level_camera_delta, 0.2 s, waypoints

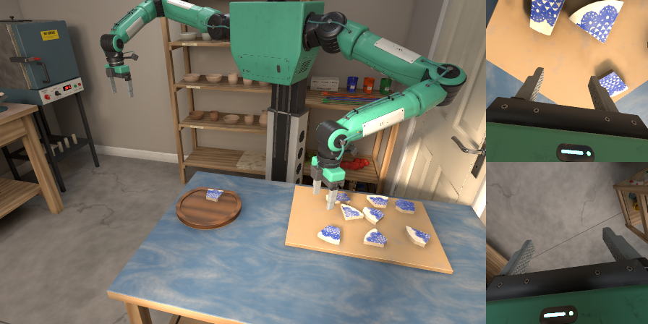R -550 371 1335, 0 100 0, 83 0 -56, 110. L 244 539 749, 1 100 0, 29 0 -96, 72. Base. Camera 611, 0 48 88, 100 1 0

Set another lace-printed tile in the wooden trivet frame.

R500499500500500500500 L515484497500464500500 B500500500
